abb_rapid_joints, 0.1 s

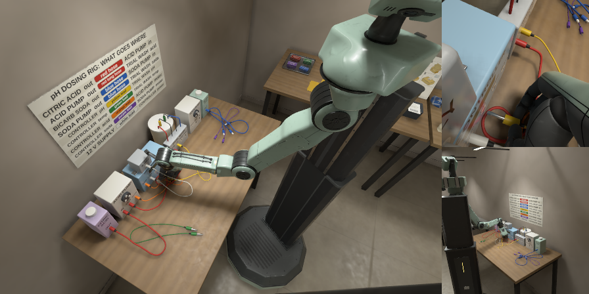R joints 45 25 64 -15 -86 119, 475 -454 901, 46 -2 -89, -84 -34 -43, 1, tips 22 41 129, 25 69 131, 8 54 77, -13 51 68. Torso joints 830. Base. Camera 629 222 1976, -37 -50 -78, -82 57 3
MoveAbsJ [45.2,25.1,64.5,-14.8,-86.0,119.0], vmax, fine, tool0;
g_MoveTo 1.4;
Set_thumb [21.6,41.1,128.6];
Set_index [24.6,69.4,131.1];
Set_middle [8.4,53.8,76.7];
Set_ring [-13.3,51.0,68.5];
Set_torso [830.3];
Set_base [0.0,0.0,0.0];

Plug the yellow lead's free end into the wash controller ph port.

MoveAbsJ [45.4,25.6,63.9,-14.7,-85.8,118.8], vmax, fine, tool0;
g_MoveTo 0.3;
Set_thumb [22.6,46.4,126.2];
Set_index [25.2,63.9,128.1];
Set_middle [8.4,53.8,76.8];
Set_ring [-13.4,50.9,68.6];
Set_base [0.1,0.0,0.0];
